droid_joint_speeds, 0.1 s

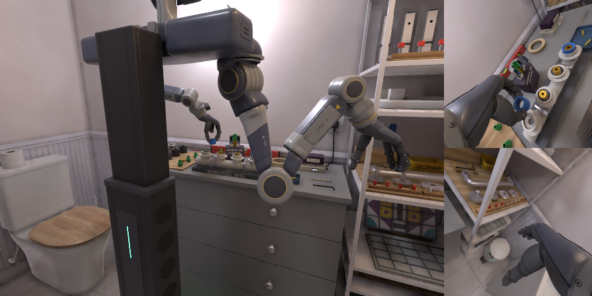R joints 103 29 -30 118 22 -105 1, 209 -565 188, 0 1 -100, 50 -87 -1, 96, tips 15 -12 123, 21 106 124, 4 106 125, -13 107 122, -28 104 102. L joints 48 91 -103 120 51 -57 63, 434 101 162, 0 0 -100, -92 39 0, 29, tips 15 -25 125, 24 -67 125, 7 -69 125, -10 -43 56, -22 -41 51. Torso joints 679. Base. Camera -524 -485 388, 85 47 -24, 48 -88 -1

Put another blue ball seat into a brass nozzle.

[-0.01, 0.03, 0.01, 0.00, 0.02, -0.03, 0.01, 0.00, 0.000, 0.000, 0.000, 0.000, 0.000, 0.000, 0.000, 0.000, 0.000, 0.000, 0.000, 0.000, 0.000, 0.000, 0.000, -0.83, -0.09, 0.06, -0.34, 0.01, -0.11, 0.05, 0.85, 0.000, 0.000, 0.000, 0.000, 0.000, 0.000, 0.000, 0.000, 0.000, 0.000, 0.000, 0.000, 0.000, 0.000, 0.000, -0.008, 0.000, 0.000, 0.00]
